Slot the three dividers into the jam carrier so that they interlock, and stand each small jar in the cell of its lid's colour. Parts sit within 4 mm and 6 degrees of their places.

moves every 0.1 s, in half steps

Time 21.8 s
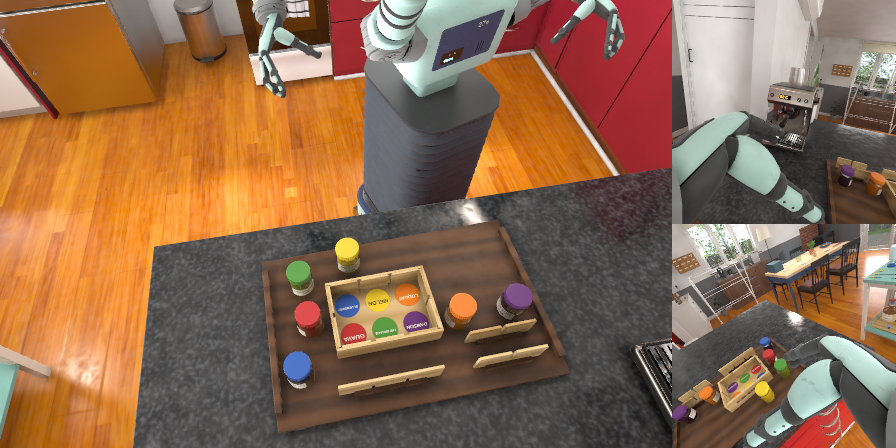C556 R478623419570551450433524430080t513490603i518589604m503590605e531588441 L614626434449556434429515568081t513510603i518411604m503411605e680597519

R501498502 L501498502
B501497497
R499496504 B505488491
R496498501 L496496501 B510477482
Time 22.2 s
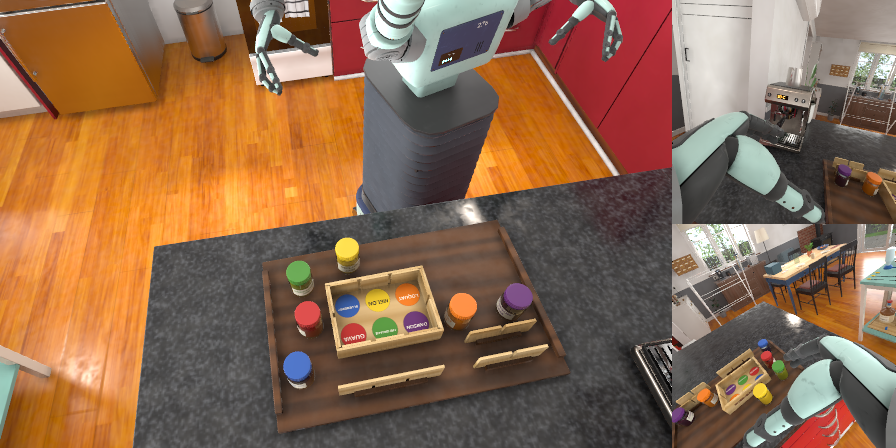C556 R475621420569551449432523431080t513490603i518589604m503590605e529588439 L611626432448555435430515570081t513510603i518411604m503411605e679597515

B514466473
B517456465
B519448459
B521443456
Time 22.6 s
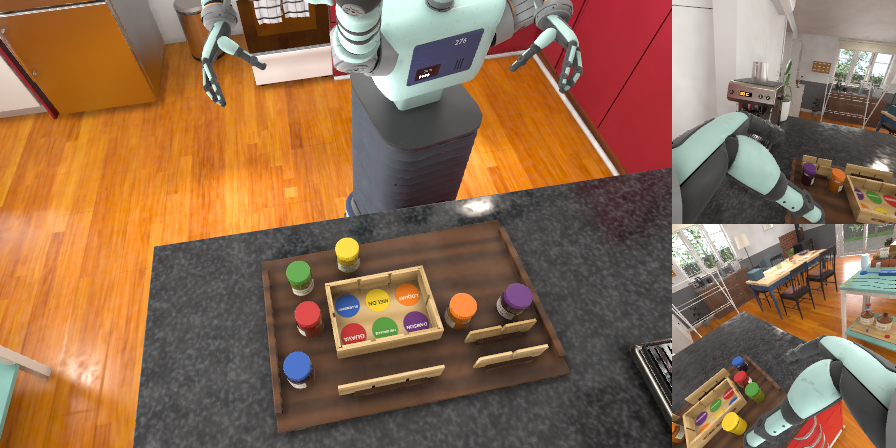C556 R447623413563551442424524439080t513490603i518589604m503590605e506589429 L583626410441556442438515577081t513510603i518411604m503411605e663597490

B522441454
B522441453
B521444454
B520448458
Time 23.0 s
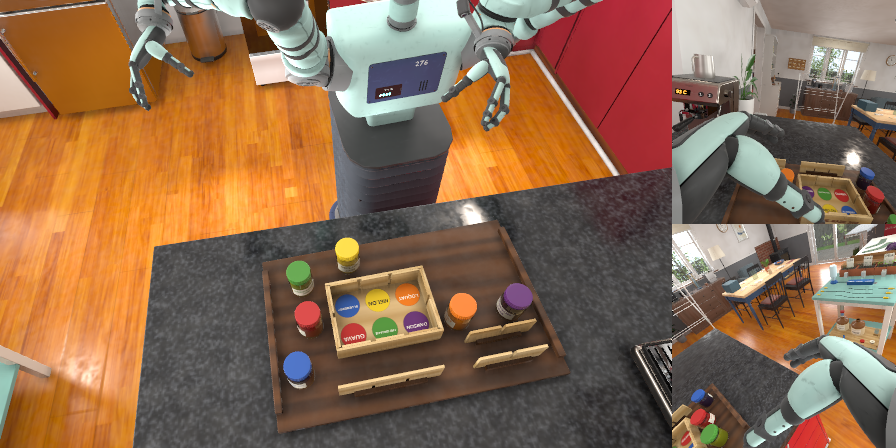C556 R413623413555551433417524450080t513490603i518589604m503590605e474588421 L547626391433556450450515585081t513510603i518411604m503411605e638597458

B517455464
B514463472
L510496508 B510474480
B506486488
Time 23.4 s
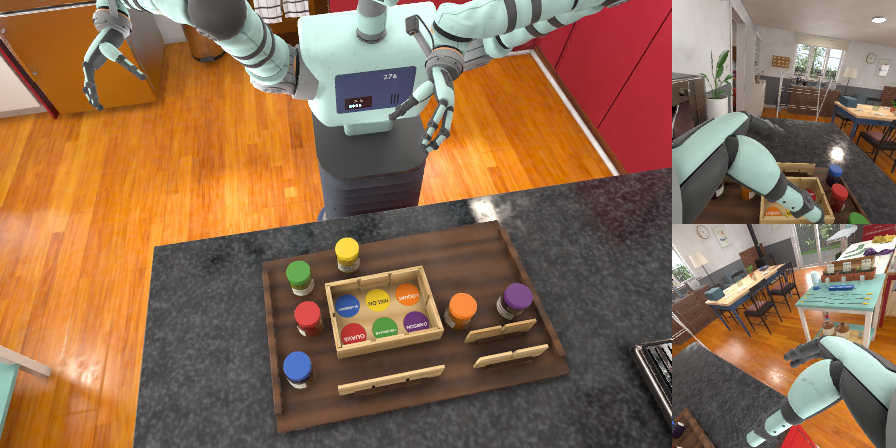C556 R392623414549551429413525457080t513490603i518589604m503590605e452588417 L525626382430556456456515589081t513510603i518411604m503411605e619597440

hold
hold
hold
hold
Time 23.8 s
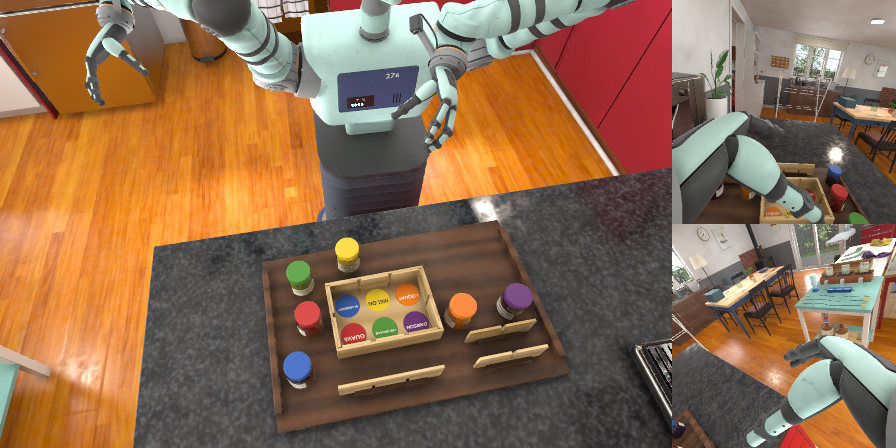C556 R395622415549551429413524457080t513490603i518589604m503590605e451588417 L527626382429555456456515589081t513510603i518411604m503411605e618597438

hold
hold
hold
hold
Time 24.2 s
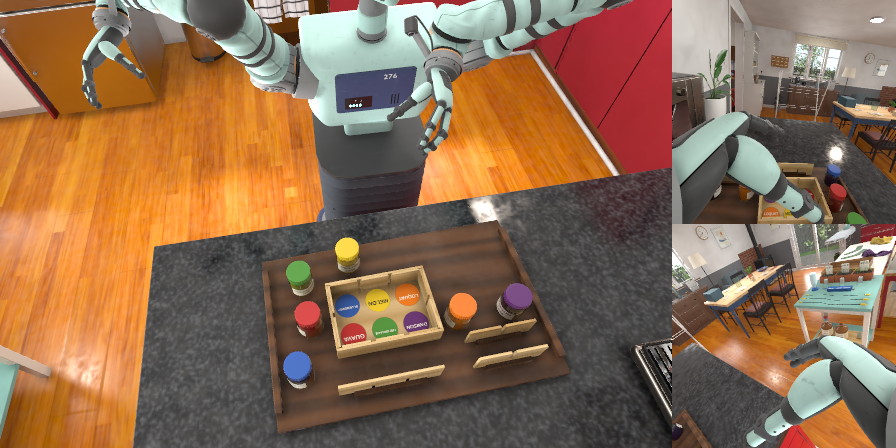C556 R393623414549551429413524457080t513490603i518589604m503590605e450588417 L525626382430556456457515589081t513510603i518411604m503411605e617597438

hold
hold
R500502500 L500502500e503512491
R499514498e495528482 L499516498e507538471
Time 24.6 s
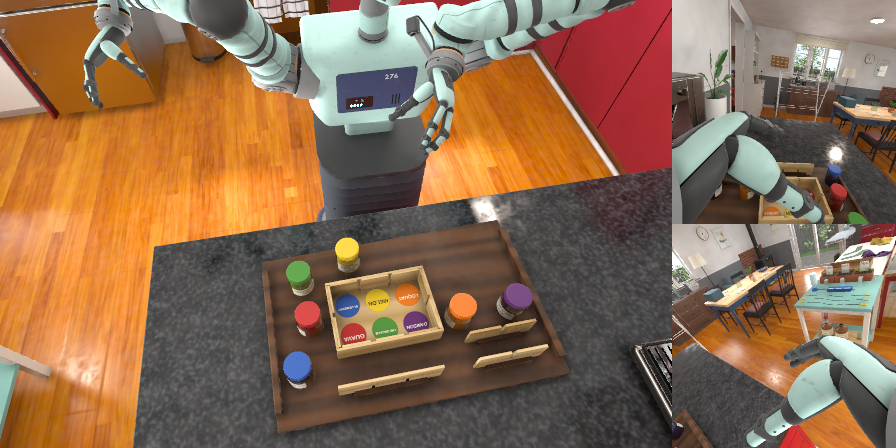C556 R394623415549551429413524457080t513490603i518589604m503590605e451589416 L526626382429556456457515589081t513510603i518411604m503411605e618598437

R500530497e489548474 L500534497e509564457
R502544496503500500500e487556475 L501546494503500500500e510578454
R502552496e487558478 L502552496e507580454
R501550502e485552481 L501550502e505574458
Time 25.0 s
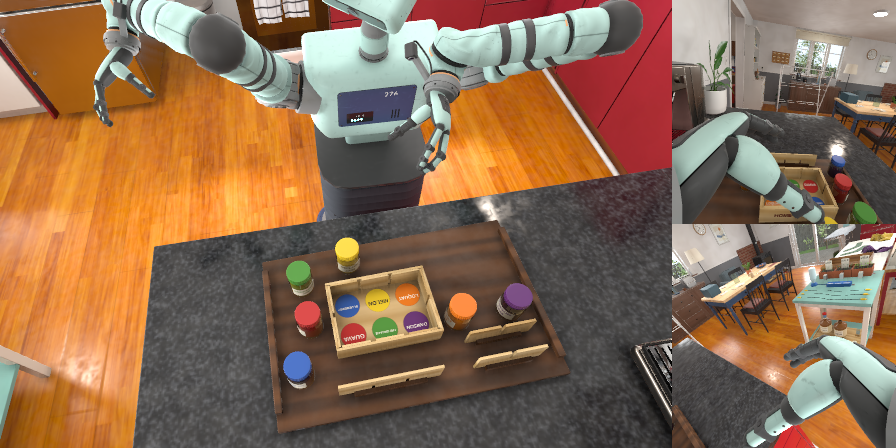C556 R394635413549552430413525458080t513490603i518589604m503590605e448600411 L526639380430556457456514589081t513510603i518411604m503411605e619613428

R502540506e489544488 L500540507e503564466
R501532509e492540491 L500530510e502556472
R500528510497500499500e493540493 L500526510497500499500e501554473
R500518507e496536498 L500518507e499552474
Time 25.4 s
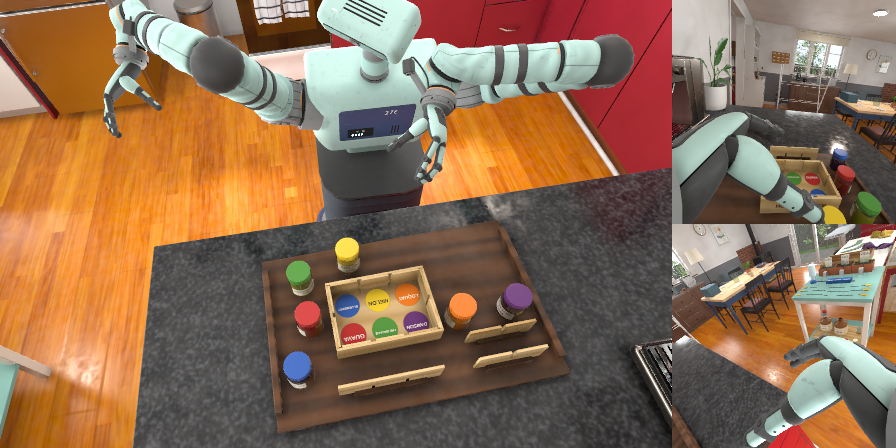C556 R393643414549551429413525458080t513490603i518589604m503590605e445609409 L526646381430556456456515589081t513510603i518411604m503411605e620626421

R500504507e498520501 L500502507e499532484
Re500504500
L500494507498500501500
hold
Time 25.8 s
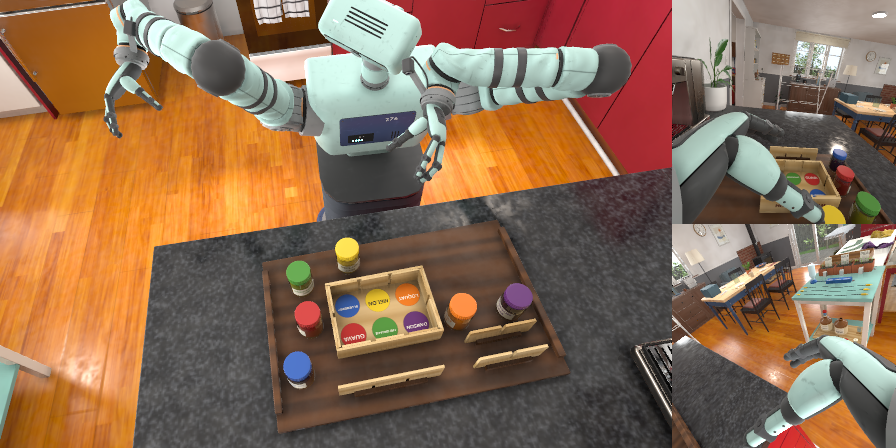C556 R393642415549551429413524457080t513490603i518589604m503590605e445611410 L526646382430556456456515589081t513510603i518411604m503411605e619629419

hold
E503500
E520500
E550500
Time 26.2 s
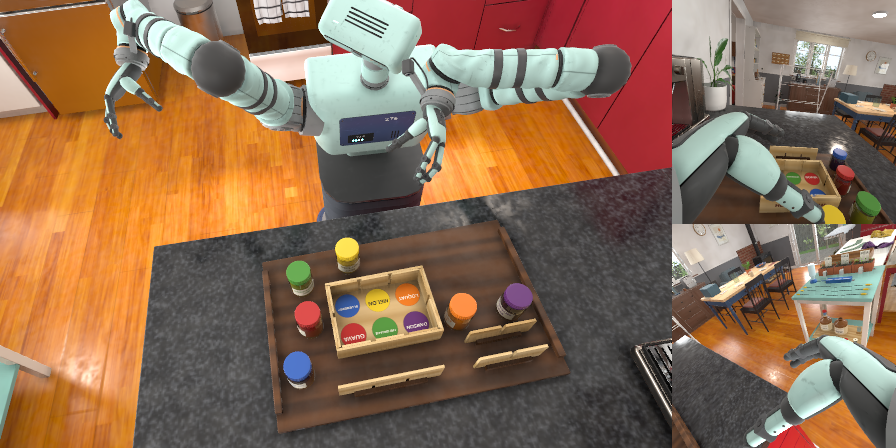C556 R393643414549551429413525457080t513490603i518589604m503590605e445611410 L526646382430556456456515589081t513510603i518411604m503411605e619630419

E584500
E611500
E622500
E615500
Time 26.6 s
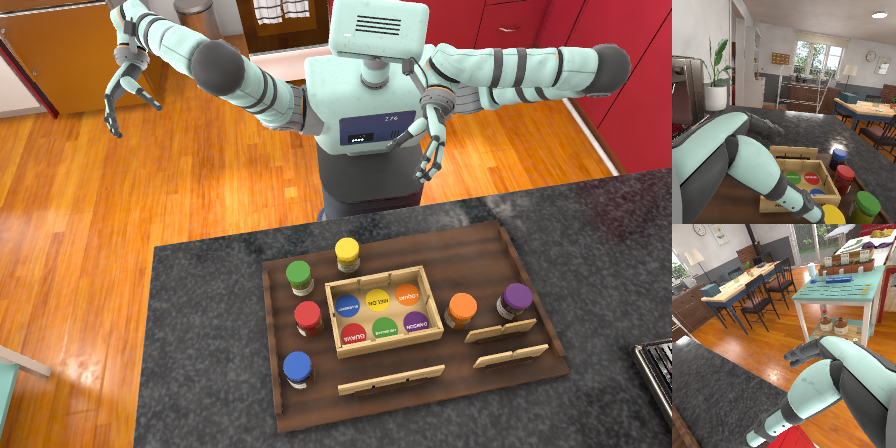C556 R393643415549551429413525457080t513490603i518589604m503590605e445611410 L526646382430556456456515589081t513510603i518411604m503411605e619630419

L502498500 E591500
E557500
hold
hold
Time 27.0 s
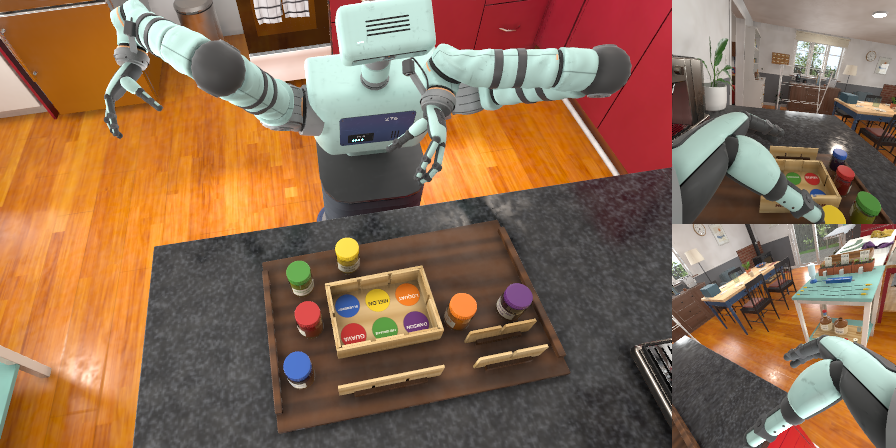C556 R393643415549551429413525457080t513490603i518589604m503590605e445611410 L526646382430556456456515589081t513510603i518411604m503411605e620630419

hold
hold
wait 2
L516496498500494500500t500498501i500502501m500503500
L533494495502488502500t500492501i500508501m500508500
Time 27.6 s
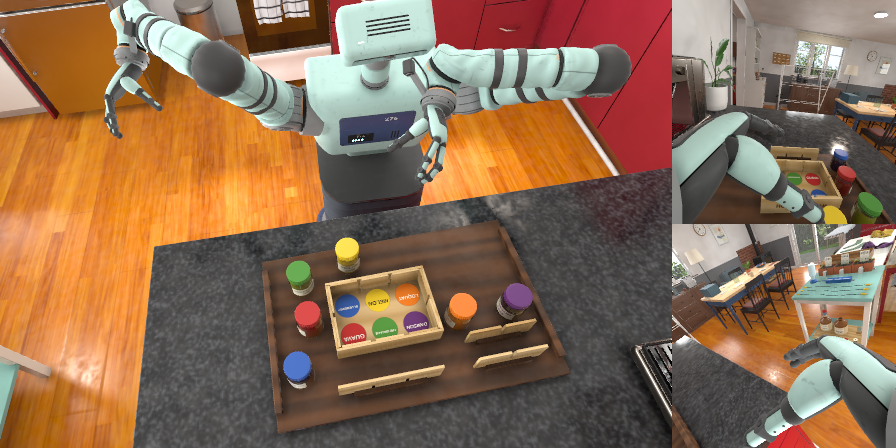C556 R393643415549551429413525457080t513490603i518589604m503590605e445611410 L527646381430556455455515588081t513510603i518411604m503411605e620630420

L550492489501480504500t500489501i500511501m500512500
L565492486501474504500t500488500i500512500m500512500
L576492481503468505500t500488500i500511500m500512500
L582492478503466505500t500488500i500511500m500512500
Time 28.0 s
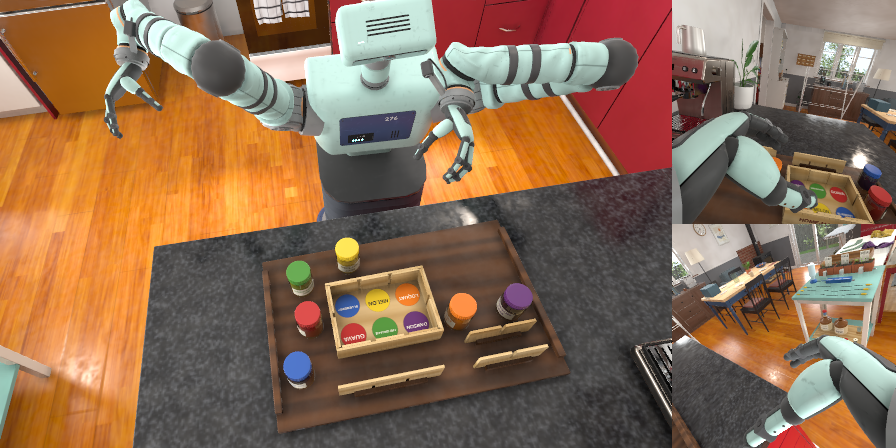C556 R393643415549551429413525457080t513490603i518589604m503590605e445611410 L540645377438554444439512578059t513497604i518425605m503425605e626631426

L584492478503464505500t500487500i500512500m500512500
L584494478503464505500t500488500i500511500m500512500
L584496476503464505500t500495500i500502500m500501500
L584498476503464505500t501484497i500509498m500505499
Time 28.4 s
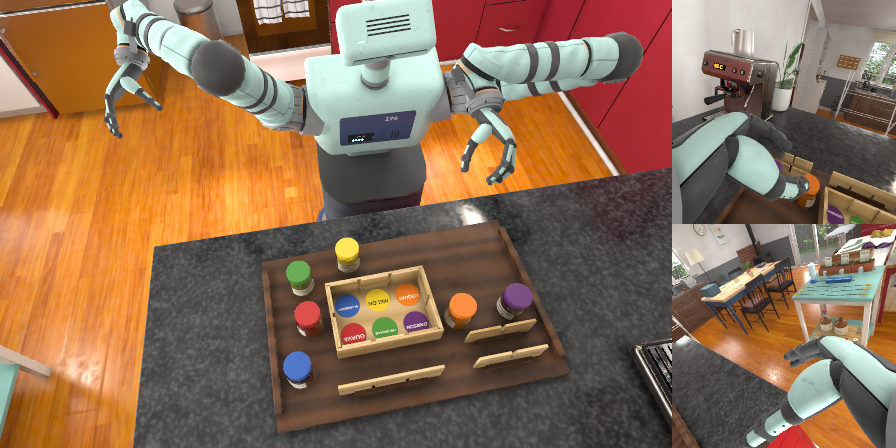C556 R393643415549551429413525457080t513490603i518589604m503590605e445611410 L559644371452554431420507560034t513484605i518437606m503437605e632633433

L584504478503464505500t500499500i500503500m500503500
L582508478501464504500t500494499i500506499m500504499
L576516479501466504500t501484495i500513497m500508498
L564522481503470505500t500498500i500502500m500501500
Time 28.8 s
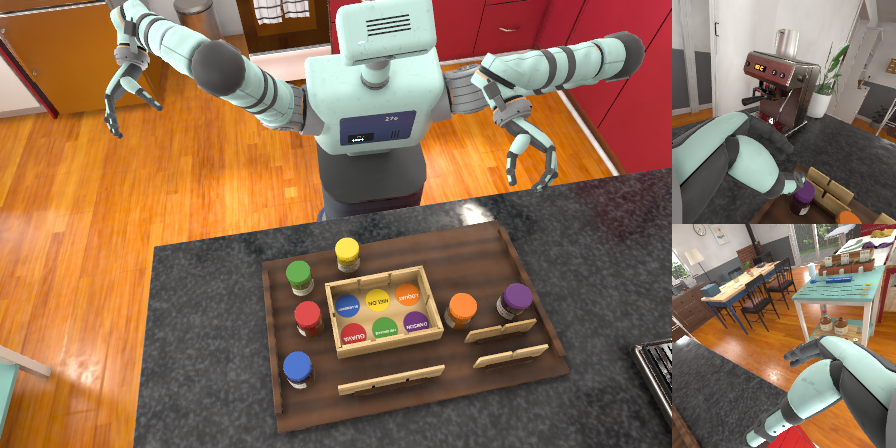C556 R393643415549551429413524457080t513490603i518589604m503590605e445611410 L578647366469554422407502538021t513476603i518444604m503441604e636636437

L542526488501476504500t500505501i500496501
L521526495500484502500i500492502
L506516499500492500500
L502504502
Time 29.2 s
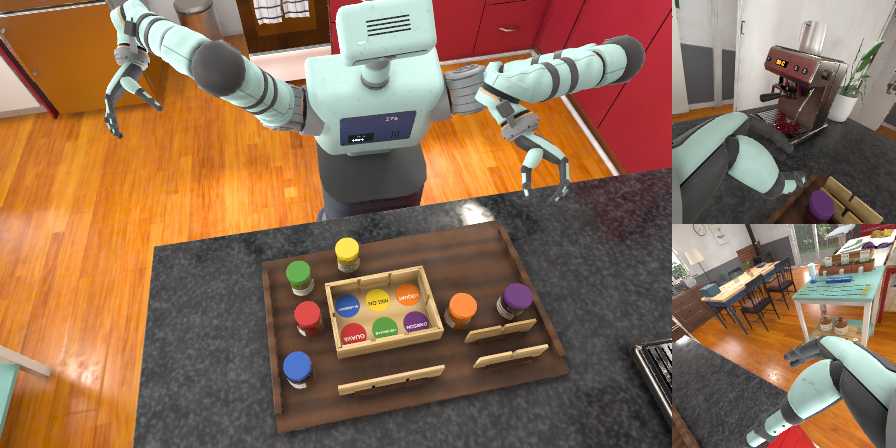C556 R393643415549551429413524457080t513490603i518589604m503590605e445611410 L584652364478554419403500526025t513479604i518441605m503441605e636637437

L499498504
hold
hold
hold
L500496502
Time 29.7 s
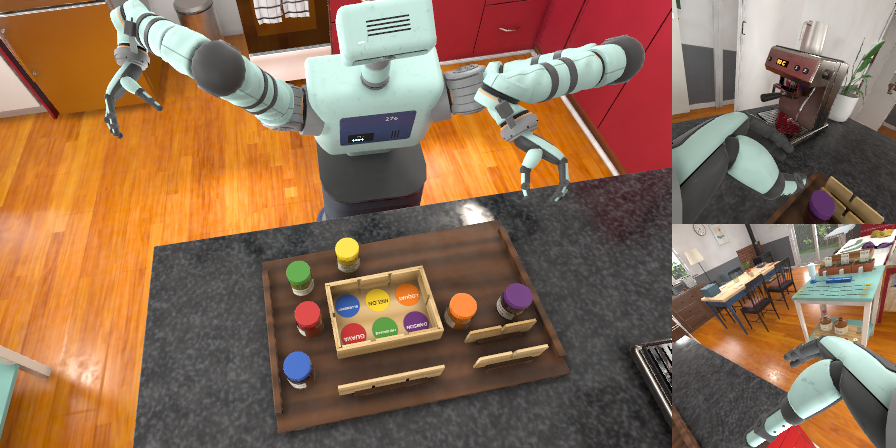C556 R393643415549551429413524457080t513490603i518589604m503590605e445611410 L584652364479554419403500526027t513480604i518441605m503441605e636637437

L499494504
hold
hold
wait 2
R501498504506498503500
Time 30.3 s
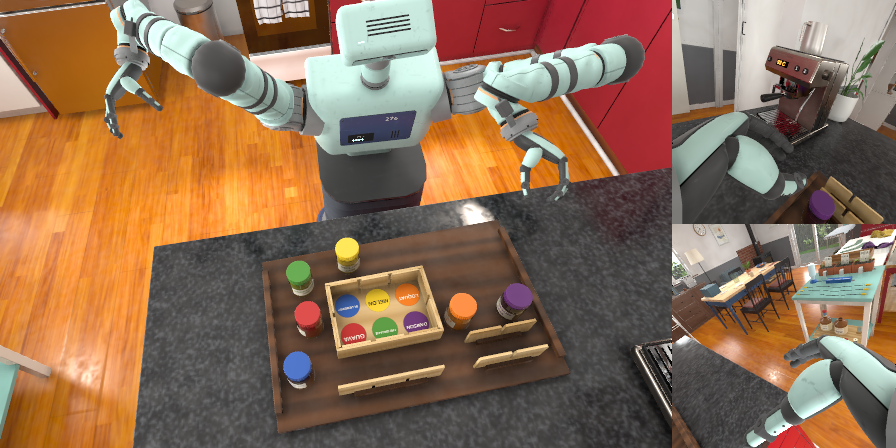C556 R393643415549551429413524457080t513490603i518589604m503590605e445611410 L584652364479554419403500526027t513480604i518441605m503441605e636637437

R502502510519496507500
R504504517533494509500e502522472
R505502523547492513500e501530464
R506498529560490515500e503536456
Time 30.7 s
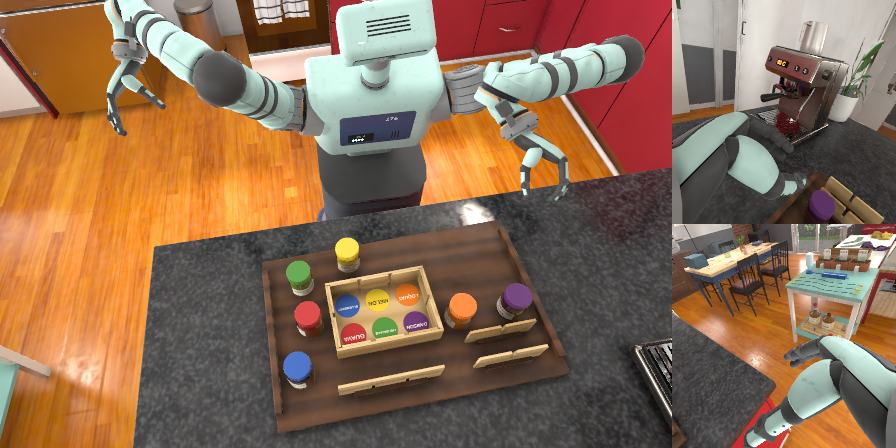C556 R394644418547570446413528460080t513490603i518589604m503590605e445615405 L584652364479554419403500526027t513480604i518441605m503441605e636637437

R510492538575490515500e504544450
R517480547589490513500e502556446
R527460551604490510500e500566443
R540436546616492505500e499578441
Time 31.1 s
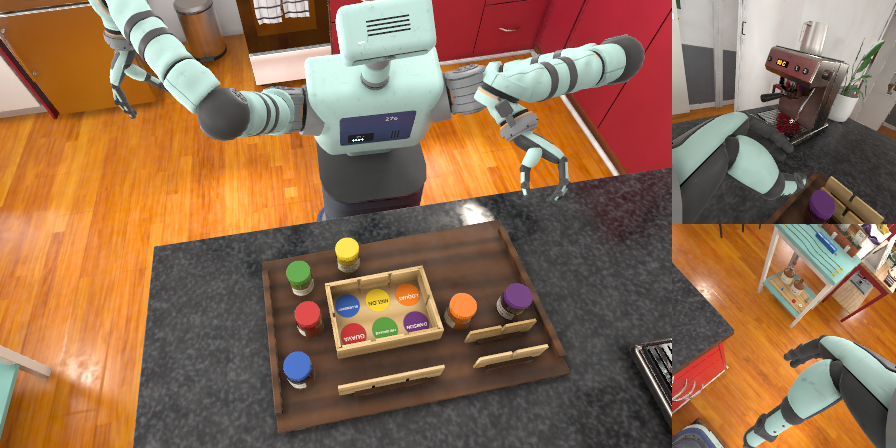C556 R398641430541591505412541477080t513490603i518589604m503590605e446626394 L584652364479554419403500526027t513480604i518441605m503441605e636637437

R556408531628498499500e497590441
R579380498639510493500e494600445
R607364447646524486500e489614450
R636368379648540484500e486630457
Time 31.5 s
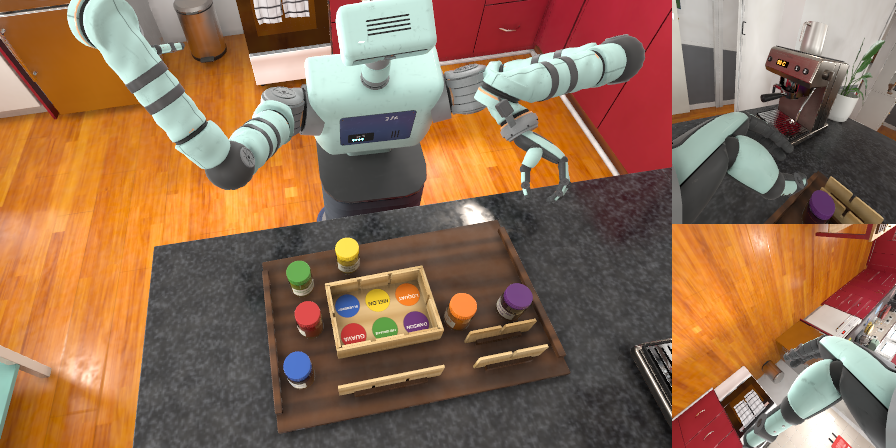C556 R412619433545553572413545521080t513490603i518589604m503590605e444647382 L584652364479554419403500526027t513480604i518441605m503441605e636637437

R662400298648560484500e482638469
R672464233639584493500e480636483
R653528234608592508500e484608496
R641554279566590518500e496558501
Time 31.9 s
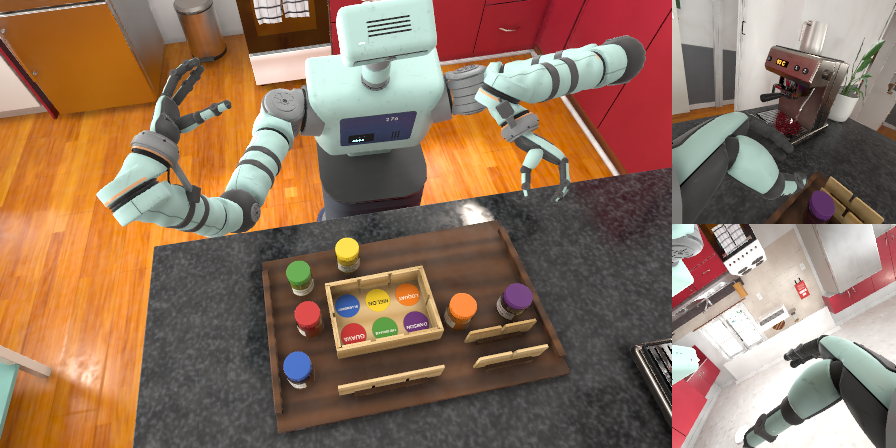C556 R452604378586472543452485586080t513489603i518589604m503590605e441674378 L584652364479554419403500526027t513480604i518441605m503441605e636637437

R680542325518590513500e519508495
R728524371467586501500e542478492
R747522408428576497500e552464492
R735534432405564502500e553460496
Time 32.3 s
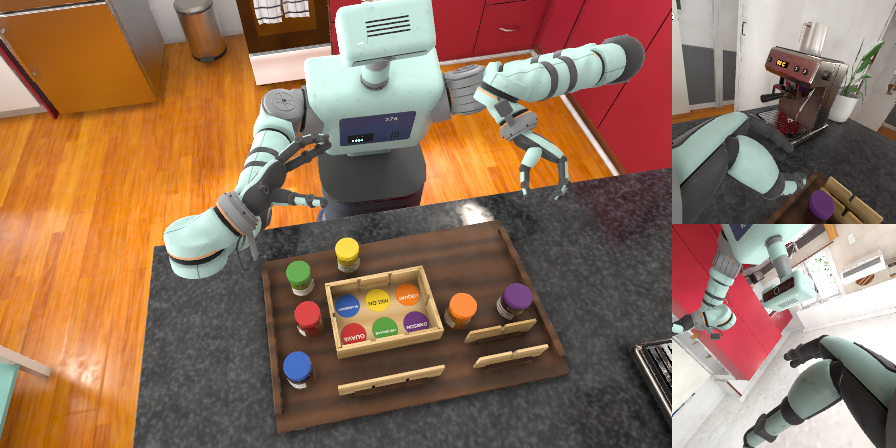C556 R498612345596473490510499600080t513489603i518589604m503590605e449671376 L584652364479554419403500526027t513480604i518441605m503441605e636637437

R711552445390552506500e553462498
R685564455379540512500e552466502
R662574462370528517500e552470504
R640578469365516520500e548474505
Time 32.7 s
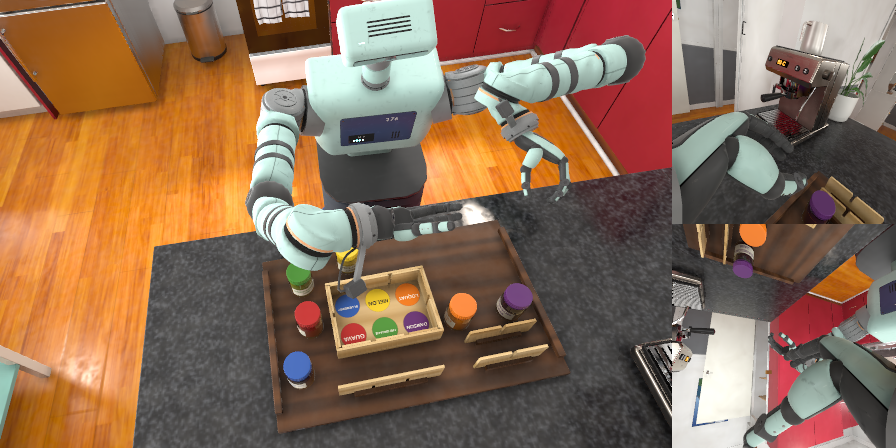C556 R540626333594468489532576557080t513489603i518589604m503590605e461664376 L584652364479554419403500526027t513480604i518441605m503441605e636637437

R619578475365504526500e545476507
R600576481368494531500e545478507
R581574484373484535500e543480509
R567572486379478540500e541480508
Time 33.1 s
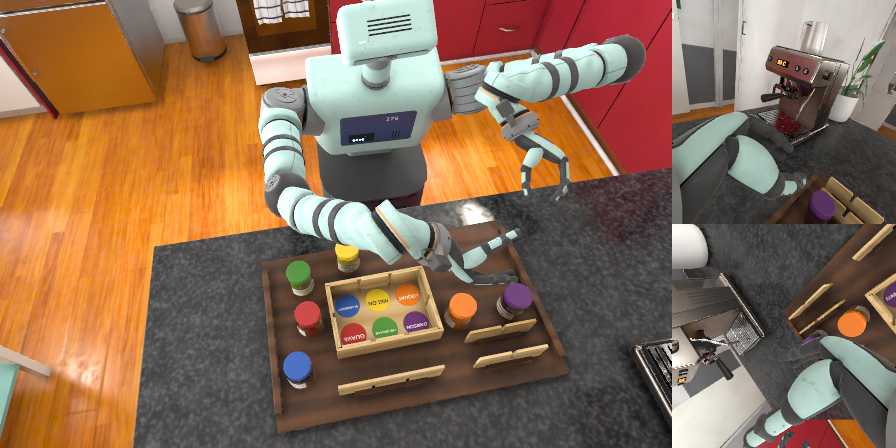C556 R563645328598492517513593467080t513490603i518589604m503590605e470660378 L584652364479554419403500526027t513480604i518441605m503441605e636637437

R550564487389474542500e535484509
R538556488398472543500e535486509
R528548488409472543500e529486510
R520538491421472541500e527488510
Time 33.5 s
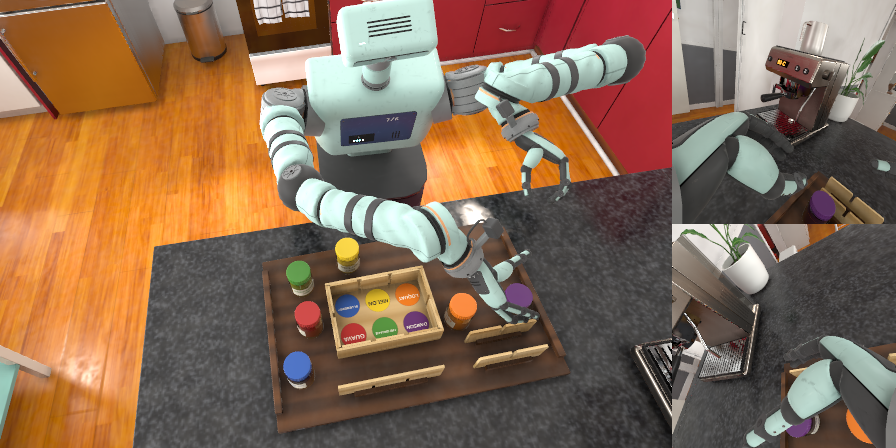C556 R572661324588540525504546411080t513490603i518589604m503590605e477657380 L584652364479554419403500526027t513480604i518441605m503441605e636637437

R513530492434474537500e527492508
R507524491447478530500e521494507
R503518492458484524500
R501510496469488518500
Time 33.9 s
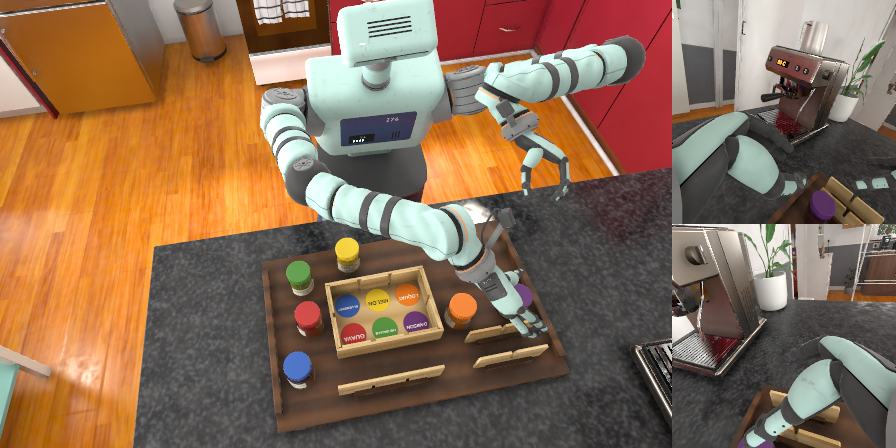C556 R574669321571568515514507401080t513489603i518589604m503590605e480655381 L584652364479554419403500526027t513480604i518441605m503441605e636637437

R498504500482492511500
R498500502493498505500
hold
R497496504
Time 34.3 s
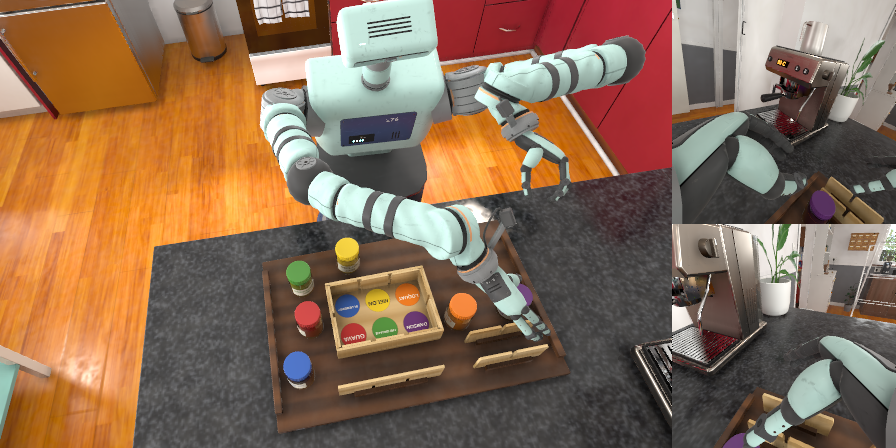C556 R574670320567573512517500401080t513489603i518589604m503590605e481655381 L584652364478554419403500526027t513480604i518441605m503441605e636637437

hold
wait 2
R495496505
R493494507
hold
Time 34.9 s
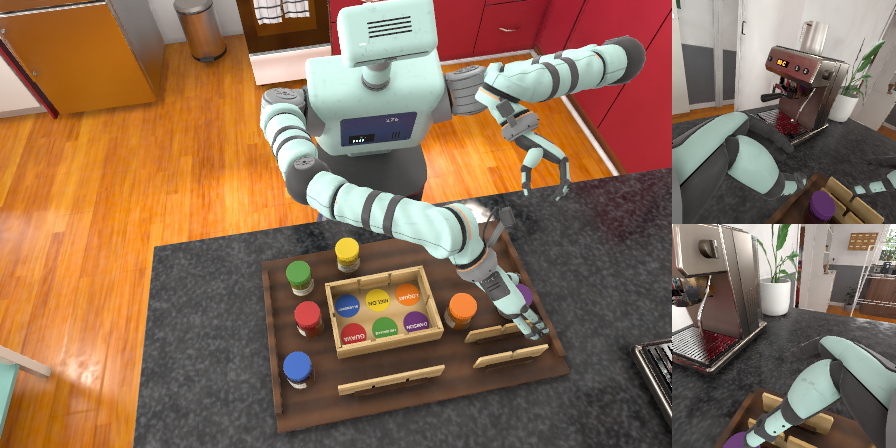C556 R573670321567573512517500401080t513489603i518589604m503590605e480655381 L584652364478554419403500526027t513480604i518441605m503441605e636637437

hold
R497496504
hold
Rt500501501i500499501m500498500
R495506503t500507501i500493501m500493500
R495518505t500511501i500488501m500488500
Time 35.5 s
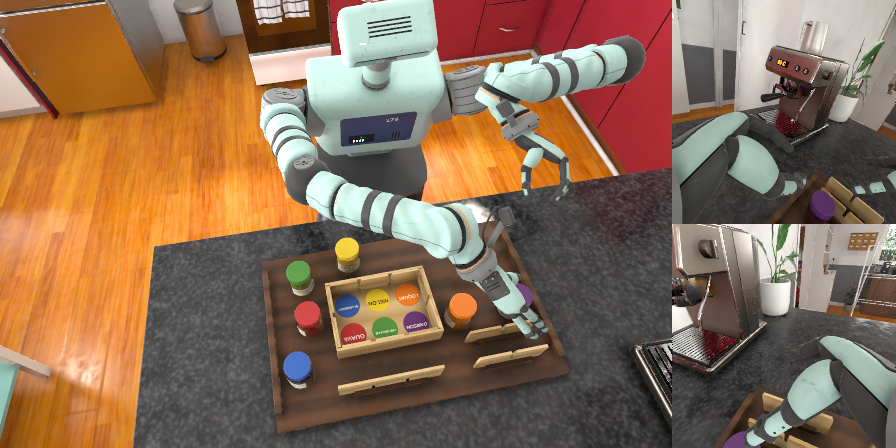C556 R573670321567573512517500401080t513491604i518586605m503588605e480655381 L584652364478554419403500526027t513480604i518441605m503441605e636637437

R495534505t500514501i500489500m500488500
R495550503t500513500m500488500
R496556501t500512500i500493499m500488500
R498556502t500512500i500489500m500488500
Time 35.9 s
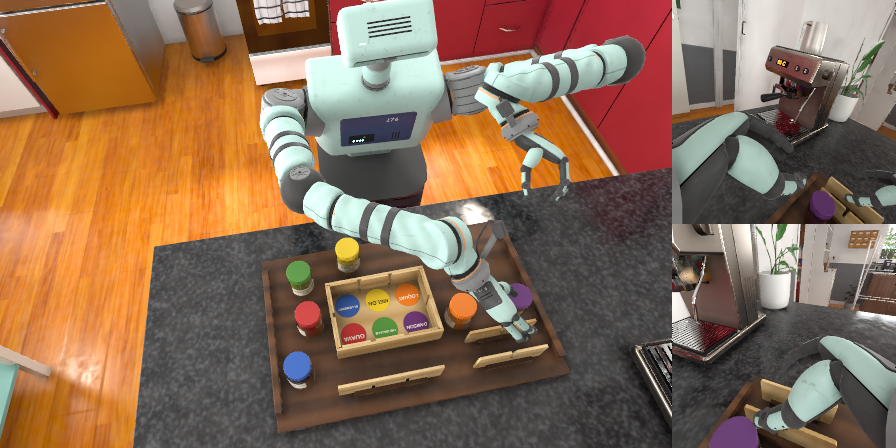C556 R573681321567573512517500401054t513507604i518574605m504573605e477660379 L584652364478554419403500526027t513480604i518441605m503441605e636637437

R497546504t500512500i500488500m500488500
R497532504t500505500i500489500m500495500
R495516503t500503500i500495500m500495500
R495504503t500503500i500496500m500497500
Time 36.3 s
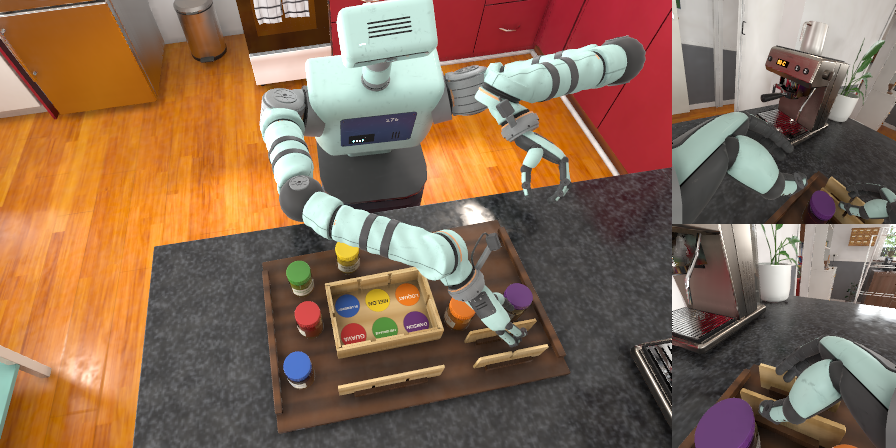C556 R573689321567573512517500401033t513516605i518561605m504563605e476664378 L584652364478554419403500526027t513480604i518441605m503441605e636637437

Rt500506499i500496499m500497499
R497496504t500500499i500498500m500499500
R497498504t500502500i500497500m500499500
R497514504t500499500i500500501
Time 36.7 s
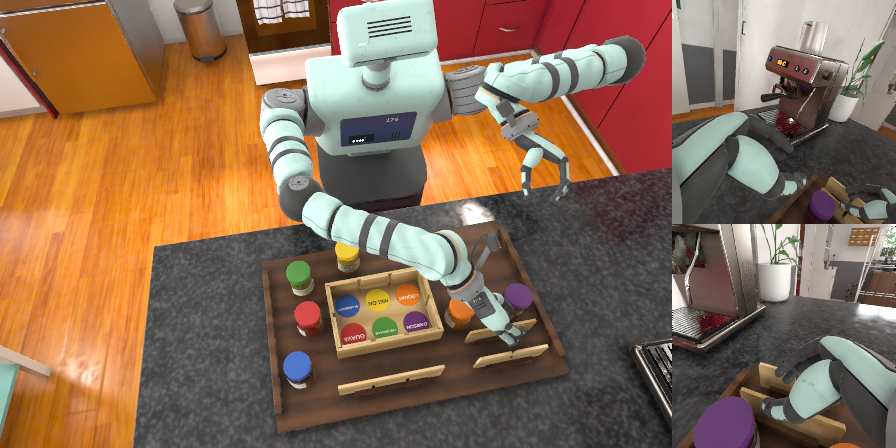C556 R573689321567573512517500401028t513519604i518559605m504560605e476664378 L584652364478554419403500526027t513480604i518441605m503441605e636637437

R498536502t500503501i500495500m500495500
R498540502500498500500t500504500i500494500
R497532504t500504500i500493499m500495500
R497516504t500505500i500494500m500495500
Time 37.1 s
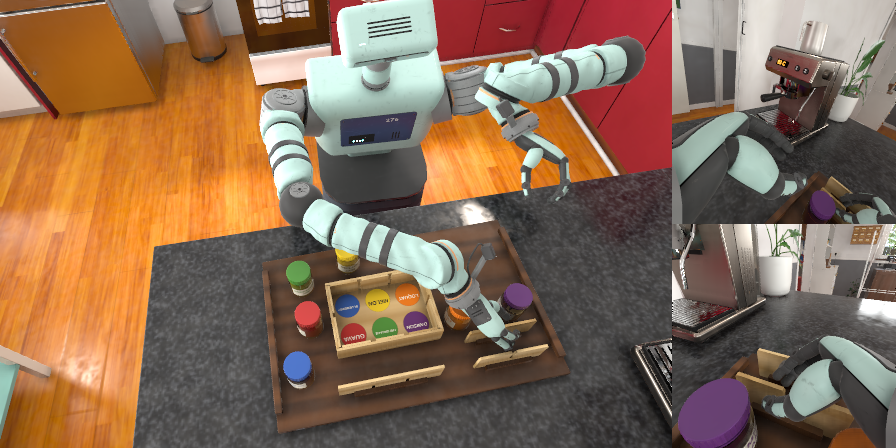C556 R573696321567573512518500402021t513521604i518554606m504556605e475669377 L584652364478554419403500526027t513480604i518441605m503441605e636637437

Rt500504500i500495500m500495500
R497496504t500504500i500496500m500495500
Rt500504500i500494500m500495500
Rt500504500i500495500m500495500
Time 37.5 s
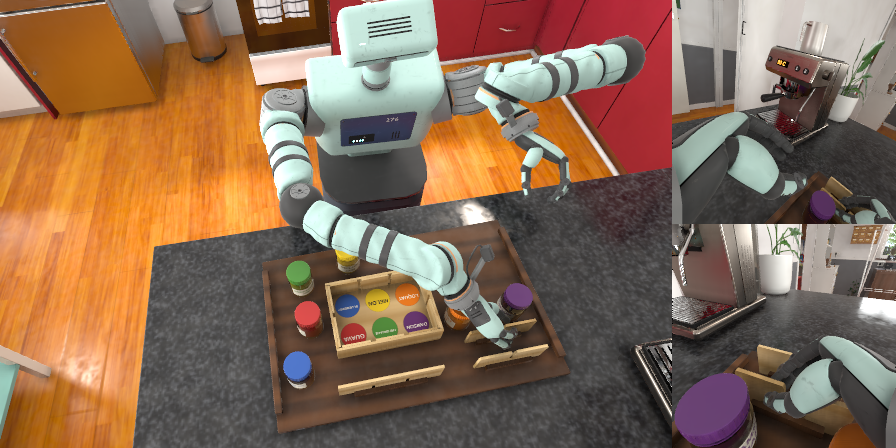C556 R573698321567573512518500402010t513526604i518548605m504550605e475669377 L584652364478554419403500526027t513480604i518441605m503441605e636637437

Rt500505500i500495500m500495500
Rt500505500i500496500m500495500
Rt500503500m500495500
Rt500506498i500494498m500499499
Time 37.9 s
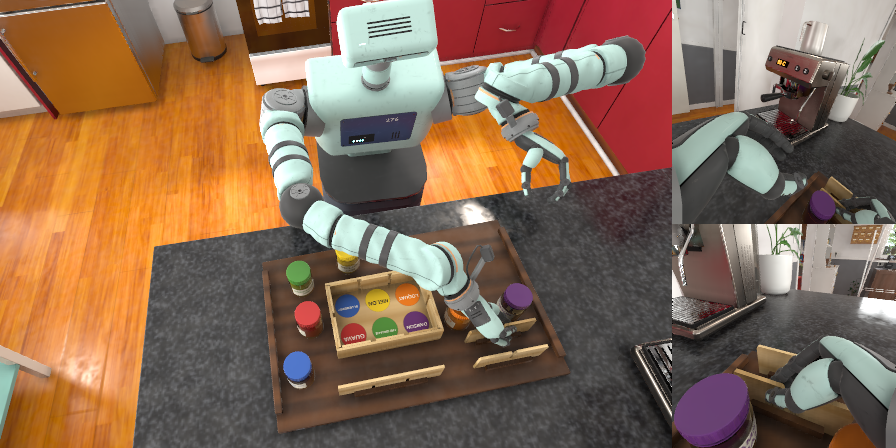C556 R573698321567573512518500402002t513529605i518544606m504545606e475669377 L584652364478554419403500526027t513480604i518441605m503441605e636637437

Rt501514494i499489495m500497497
Rt502521491i499487494m500496497
Ri499489494
Rt503523491i499488495m500495499
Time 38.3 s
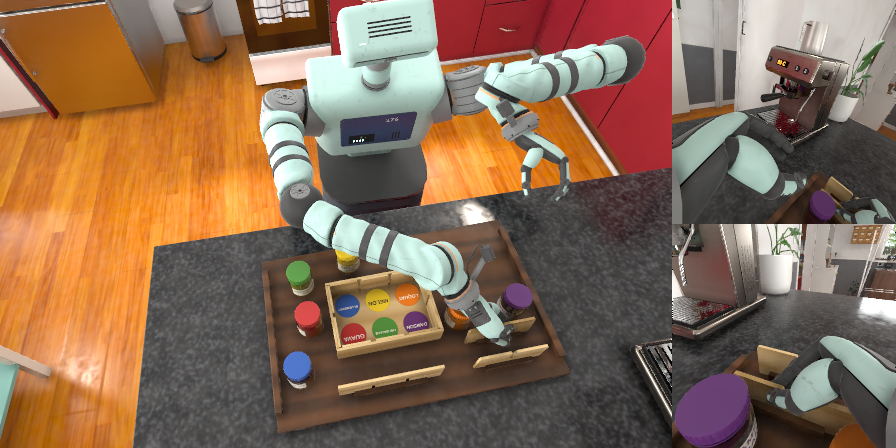C556 R573698321567573512518500402000t512530604i516541605m503543604e475669377 L584652364478554419403500526027t513480604i518441605m503441605e636637437

hold
Rt503521492
Ri496490495m501495497
Rt502522491
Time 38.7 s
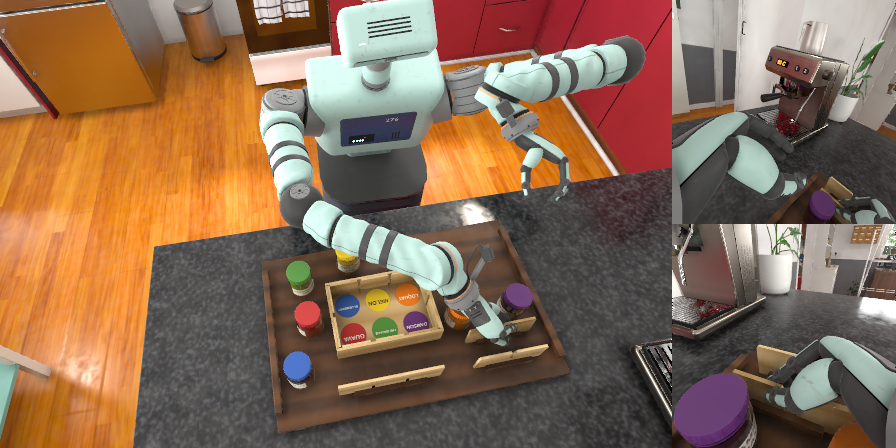C556 R573698321567573512517500402000t514529605i521541605m503543605e475669377 L584652364478554419403500526027t513480604i518441605m503441605e636637437

Rt501522491
Rm500496498
Rt500522491
hold
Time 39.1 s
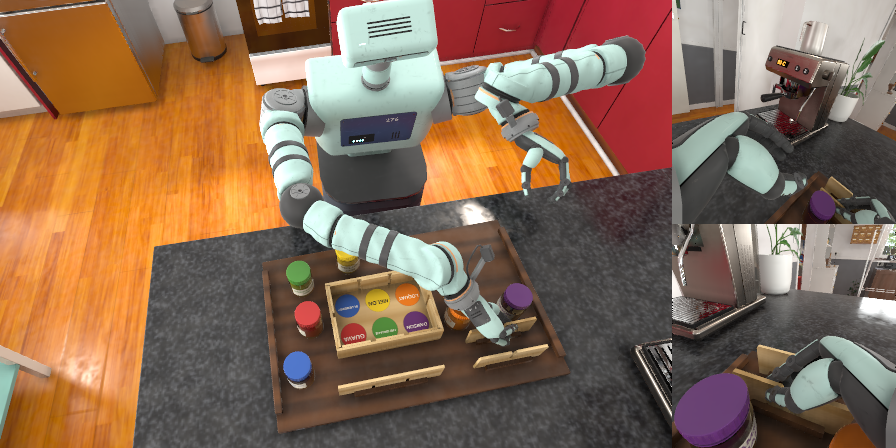C556 R573698321567573512517500402000t513530605i522542606m503543605e475669377 L584652364478554419403500526027t513480604i518441605m503441605e636637437

hold
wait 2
R497478504
R497456504
R497432504
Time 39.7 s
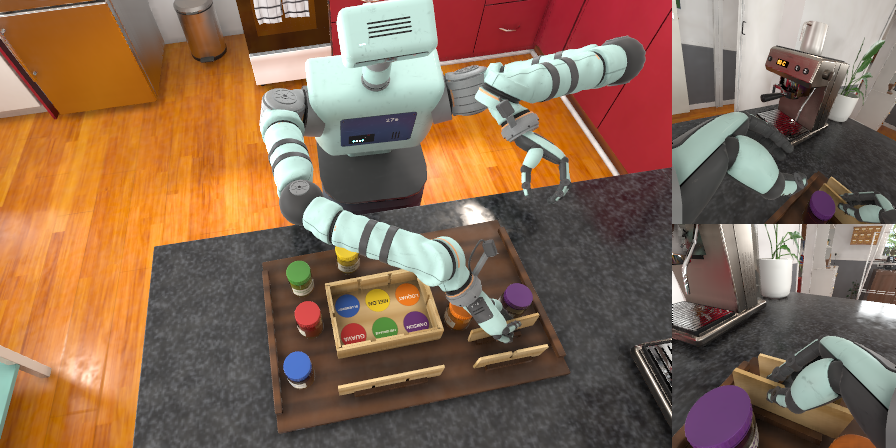C556 R573692321567573512517500402000t512531604i522542606m503544605e475667378 L584652364479554419403500526027t513480604i518441605m503441605e636637437

R495416503498502500500
R493418505498514500500
R489428506498526500500
R480442509498532500500t509519493
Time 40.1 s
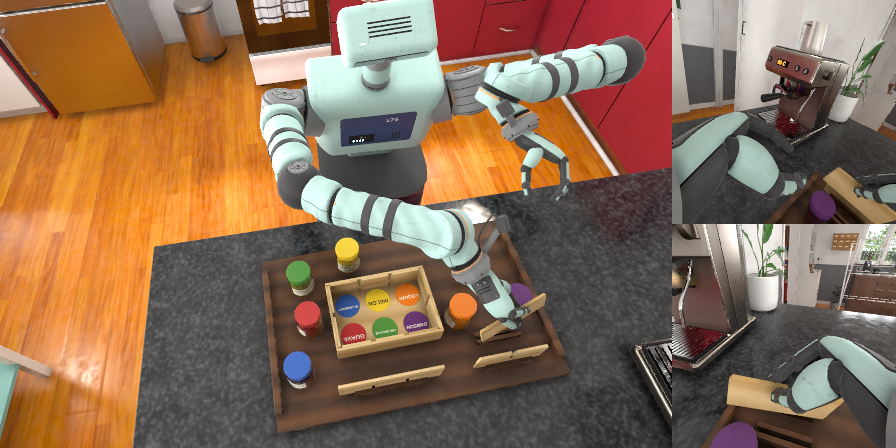C556 R572676321568573502504499400000t508533604i522541605m503547607e476656380 L584652364479554419403500526027t513480604i518441605m503441605e636637437

R472450512498536500500t511518493
R461460514500536502500
R453468515500536502500
R451476517498538502500t510518493
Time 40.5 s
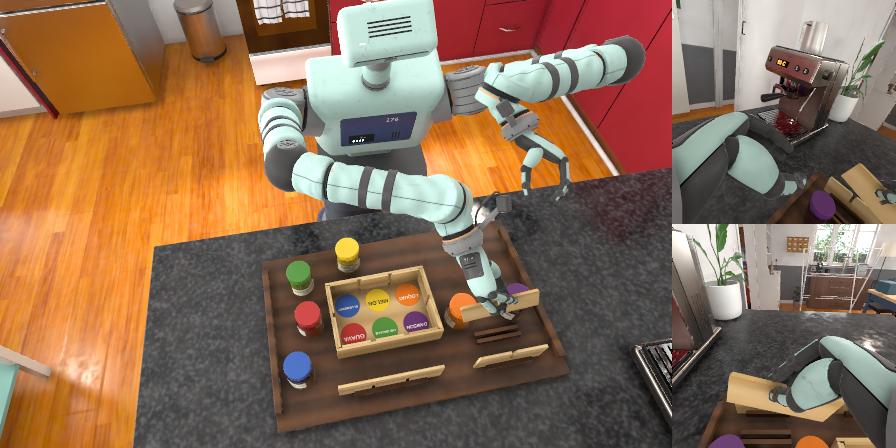C556 R563668323566574483477498403000t510533604i522542605m503547607e472645383 L584652364478554419403500526027t513480604i518441605m503441605e636637437

R449484517498538502500
R447490516500536502500
R447494516500536502500
R447498516500538502500
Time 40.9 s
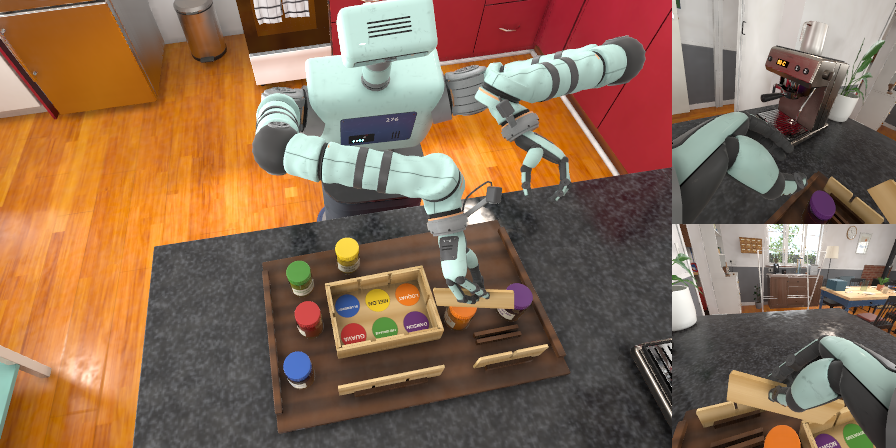C556 R552667326558573464451497413000t511532604i522542606m503547606e468637386 L584652364478554419403500526027t513480604i518441605m503441605e636637437

R447502514500538502500
R449506515500536502500
R449510517500536502500
R449512515500538502500
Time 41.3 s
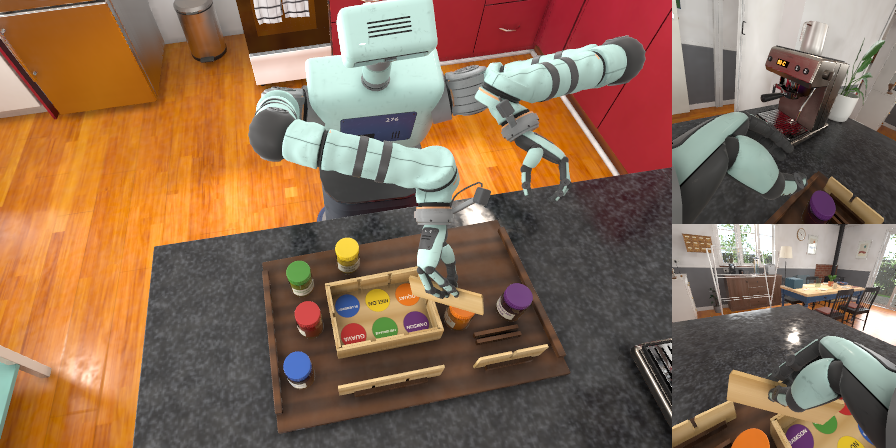C556 R540668328545573449428496430000t511532604i522542606m503547606e467631389 L584652364478554419403500526027t513480604i518441605m503441605e636637437

R449516515500538502500
R451520515499538504500
R454522513499538504500
R457526514502538502500
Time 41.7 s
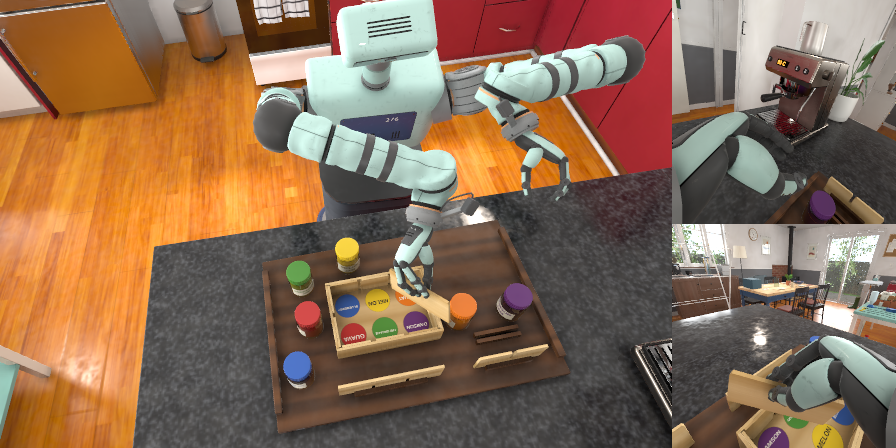C556 R530673330528573437412494453000t511532604i522542606m503547606e469628392 L584652364479554419403500526027t513480604i518441605m503441605e636637437

R460528512502536502500
R466532511500534502500
R472532510500532502500e528518492
R483528506500526502500e528522490
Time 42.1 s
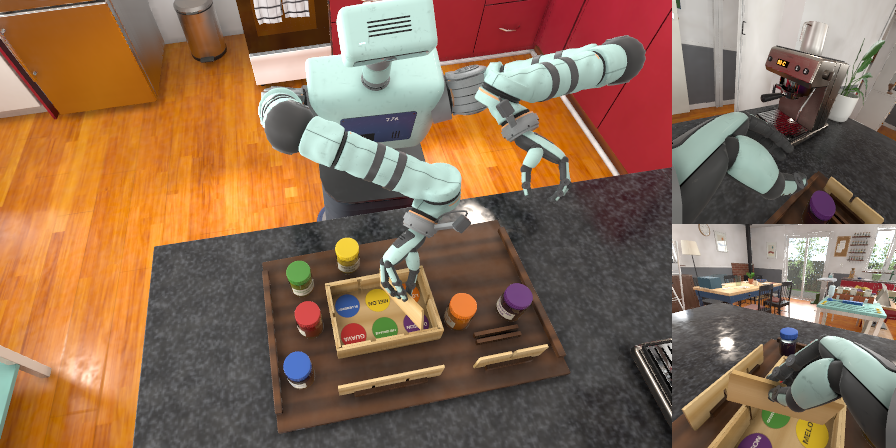C556 R523680332511573432403493477000t511532604i522542606m503547606e474629392 L584652364479554419403500526027t513480604i518441605m503441605e636637437

R491520503500518500500
R495512503500508500500
hold
hold
hold
